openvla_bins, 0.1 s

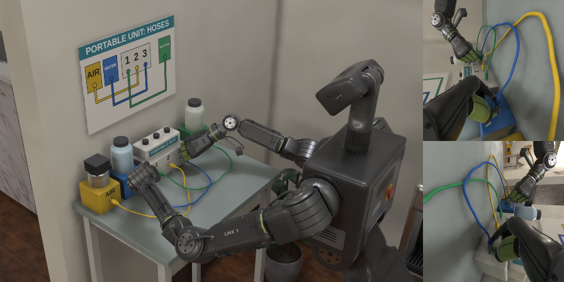R -99 62 1931, -58 37 72, -60 40 -69, 0, tips 14 37 124, 16 59 125, 6 45 63, -10 44 55, -23 42 51. L -241 152 1775, -56 35 75, -65 37 -66, 2, tips 15 -34 124, 16 -57 126, 7 -45 63, -10 -43 56, -22 -42 51. Base. Camera 1935, 1 -86 -51

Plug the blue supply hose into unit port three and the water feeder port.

128 128 128 128 128 128 0 128 128 128 128 128 128 128 128 128 128 128 128 128 128 128 128 128 128 128 128 128 0 127 133 130 127 123 131 128 128 128 128 128 128 128 128 128 128 128 128
